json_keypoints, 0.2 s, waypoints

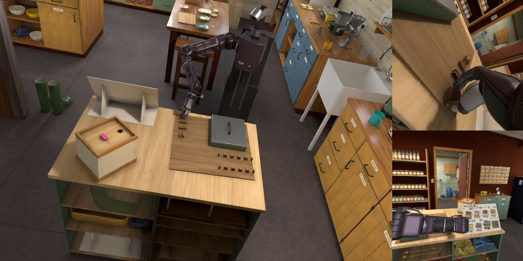R 544 -233 33, 18 -30 -94, 91 40 4, 31, tips 13 17 104, 20 60 105, 5 61 105, -8 33 49, -18 33 44. Base. Camera 2092 287 1327, -73 -20 -65, -39 90 17
{"arm": {"points": [522.8, -197.3, 145.2, 520.5, -243.5, 31.5, 567.2, -222.9, 33.7], "thumb": [13.0, 16.7, 104.2], "index": [19.7, 59.9, 105.4], "middle": [5.4, 61.0, 105.4], "ring": [-8.2, 33.3, 49.3], "little": [-18.0, 33.5, 44.3]}, "base": [0.0, 0.0, 0.000]}

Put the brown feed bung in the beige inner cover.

{"arm": {"points": [523.3, -197.2, 144.7, 527.9, -240.3, 31.4, 560.9, -225.7, 32.9], "thumb": [13.8, 30.3, 101.4], "index": [18.8, 53.2, 104.2], "middle": [5.2, 53.7, 103.2], "ring": [-8.2, 34.3, 48.3], "little": [-18.0, 34.5, 43.3]}}
